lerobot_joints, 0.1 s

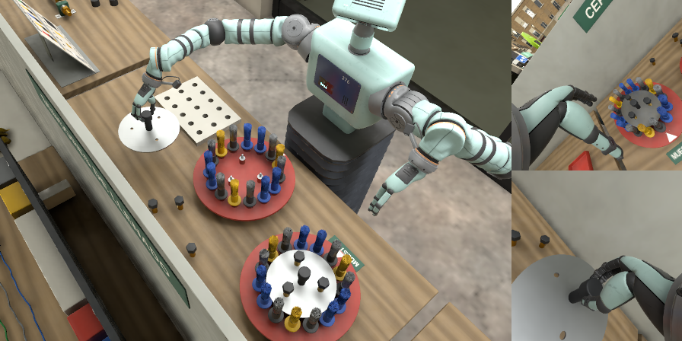R joints 54 64 -35 83 87 -81 42, 595 -362 235, 0 -1 -100, 100 9 0, 28, tips 13 19 104, 20 60 105, 5 60 105. L joints -6 102 47 109 133 -107 60, 361 419 459, 0 0 -100, -100 0 0, 81, tips 13 10 103, 18 -89 104, 3 -90 105. Torso joints 339. Base. Camera 973 623 1291, -40 -44 -80, -78 63 4
{"right_j1.pos": 54.0, "right_j2.pos": 63.6, "right_j3.pos": -34.5, "right_j4.pos": 82.6, "right_j5.pos": 87.2, "right_j6.pos": -80.5, "right_j7.pos": 42.3, "right_grip.pos": 35, "right_thumb_x.pos": 13.0, "right_thumb_y.pos": 19.1, "right_thumb_z.pos": 104.4, "right_index_x.pos": 20.4, "right_index_y.pos": 59.7, "right_index_z.pos": 105.2, "right_middle_x.pos": 5.1, "right_middle_y.pos": 59.7, "right_middle_z.pos": 105.4, "left_j1.pos": -5.5, "left_j2.pos": 101.7, "left_j3.pos": 46.8, "left_j4.pos": 108.9, "left_j5.pos": 133.2, "left_j6.pos": -106.8, "left_j7.pos": 59.9, "left_grip.pos": 100, "left_thumb_x.pos": 12.7, "left_thumb_y.pos": 10.3, "left_thumb_z.pos": 103.3, "left_index_x.pos": 17.8, "left_index_y.pos": -89.0, "left_index_z.pos": 104.3, "left_middle_x.pos": 3.4, "left_middle_y.pos": -89.5, "left_middle_z.pos": 105.2, "t1.pos": 339.2, "forward.pos": 0.0, "left.pos": 0.0, "turn_left.pos": 0.0}

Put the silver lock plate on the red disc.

{"right_j1.pos": 54.6, "right_j2.pos": 66.0, "right_j3.pos": -34.1, "right_j4.pos": 91.2, "right_j5.pos": 91.4, "right_j6.pos": -83.9, "right_j7.pos": 45.7, "right_grip.pos": 16, "right_thumb_x.pos": 15.1, "right_thumb_y.pos": 44.7, "right_thumb_z.pos": 96.1, "right_index_x.pos": 18.2, "right_index_y.pos": 45.7, "right_index_z.pos": 101.2, "right_middle_x.pos": 4.9, "right_middle_y.pos": 46.5, "right_middle_z.pos": 100.3, "left_j1.pos": -5.5, "left_j2.pos": 101.5, "left_j3.pos": 46.9, "left_j4.pos": 109.0, "left_j5.pos": 133.2, "left_j6.pos": -107.0, "left_j7.pos": 59.9, "left_grip.pos": 100, "left_thumb_x.pos": 12.7, "left_thumb_y.pos": 10.3, "left_thumb_z.pos": 103.3, "left_index_x.pos": 17.8, "left_index_y.pos": -89.0, "left_index_z.pos": 104.3, "left_middle_x.pos": 3.4, "left_middle_y.pos": -89.5, "left_middle_z.pos": 105.2, "t1.pos": 339.2, "forward.pos": -0.1, "left.pos": 0.0, "turn_left.pos": 0.0}
